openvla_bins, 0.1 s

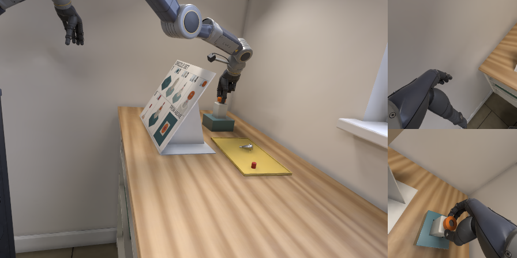R 121 -128 1160, -12 95 30, -11 -32 94, 29, tips 16 25 124, 24 69 125, 6 68 125, -10 41 57, -22 41 52. L -466 -340 1062, -11 95 30, -1 30 -95, 96, tips 15 12 123, 21 -106 124, 4 -106 125, -13 -107 122, -28 -104 102. Base. Camera 1184, 12 -95 -30

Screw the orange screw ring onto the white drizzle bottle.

128 128 128 128 129 129 80 128 125 128 128 130 128 128 130 128 128 128 129 128 128 129 128 128 128 128 128 128 255 128 128 128 128 128 128 128 128 128 128 128 128 128 128 128 128 128 128
